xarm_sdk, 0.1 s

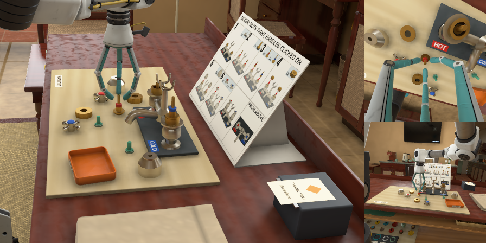R 564 -159 69, 0 0 -100, -26 -97 0, 29, tips 0 -21 199, 18 10 200, -18 11 199. Base. Camera 297 -1375 626, 31 83 -45, 94 -33 6
arm.set_servo_cartesian([563.6, -159.4, 68.7, 179.8, 0.2, -15.2])
arm.set_gripper_position(140)
arm.move_thumb(0.0, -20.9, 199.3)
arm.move_index(17.7, 10.1, 199.7)
arm.move_middle(-18.1, 10.6, 199.2)
base.move(0.0, 0.0, 0.0)

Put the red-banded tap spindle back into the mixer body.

arm.set_servo_cartesian([563.5, -159.6, 38.9, 179.9, 0.1, -15.2])
arm.set_gripper_position(142)
arm.move_thumb(0.0, -21.2, 199.1)
arm.move_index(18.0, 10.2, 199.8)
arm.move_middle(-18.5, 10.3, 199.8)
base.move(-0.2, 0.0, 0.0)
